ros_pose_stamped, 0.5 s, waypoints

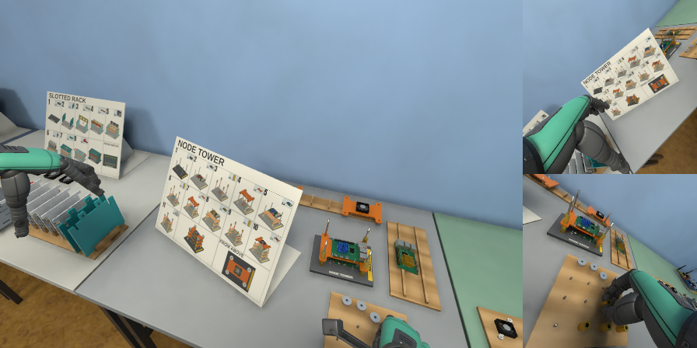R 313 -209 34, 6 -3 -100, 82 -56 7, 4, tips 15 37 125, 24 57 125, 7 55 126, -10 41 60, -21 41 54. L 383 372 313, 0 0 -100, -88 48 0, 96, tips 15 12 123, 21 -106 124, 4 -106 125, -13 -107 122, -28 -104 102. Base. Head 5 34. Camera 107 8 610, 80 7 -59, 9 -100 0
right_pose: {position: {x: 0.3131, y: -0.2091, z: 0.0342}, orientation: {x: 0.884, y: 0.466, z: 0.019, w: 0.029}}
right_gripper: {position: 0.0035}
right_thumb: {thumb_x: 0.0150, thumb_y: 0.0375, thumb_z: 0.1247}
right_index: {index_x: 0.0238, index_y: 0.0566, index_z: 0.1252}
right_middle: {middle_x: 0.0067, middle_y: 0.0555, middle_z: 0.1256}
right_ring: {ring_x: -0.0097, ring_y: 0.0409, ring_z: 0.0605}
right_little: {little_x: -0.0212, little_y: 0.0405, little_z: 0.0543}
left_pose: {position: {x: 0.3830, y: 0.3719, z: 0.3134}, orientation: {x: -0.512, y: 0.859, z: 0.001, w: 0.000}}
left_gripper: {position: 0.0960}
left_thumb: {thumb_x: 0.0151, thumb_y: 0.0120, thumb_z: 0.1231}
left_index: {index_x: 0.0211, index_y: -0.1057, index_z: 0.1242}
left_middle: {middle_x: 0.0040, middle_y: -0.1062, middle_z: 0.1253}
left_ring: {ring_x: -0.0125, ring_y: -0.1069, ring_z: 0.1215}
left_little: {little_x: -0.0281, little_y: -0.1044, little_z: 0.1022}
base: {forward: 0.0000, left: 0.0000, turn_left: 0.000}
head: {pan: 0.085, tilt: 0.595}

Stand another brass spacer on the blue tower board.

right_pose: {position: {x: 0.3580, y: -0.1967, z: 0.0790}, orientation: {x: 0.843, y: 0.537, z: 0.021, w: 0.028}}
right_gripper: {position: 0.0000}
right_thumb: {thumb_x: 0.0150, thumb_y: 0.0435, thumb_z: 0.1227}
right_index: {index_x: 0.0234, index_y: 0.0542, index_z: 0.1243}
right_middle: {middle_x: 0.0057, middle_y: 0.0520, middle_z: 0.1237}
right_ring: {ring_x: -0.0106, ring_y: 0.0416, ring_z: 0.0589}
right_little: {little_x: -0.0209, little_y: 0.0405, little_z: 0.0541}
left_pose: {position: {x: 0.3831, y: 0.3719, z: 0.3134}, orientation: {x: -0.512, y: 0.859, z: 0.001, w: 0.000}}
base: {forward: -0.0001, left: 0.0000, turn_left: 0.000}
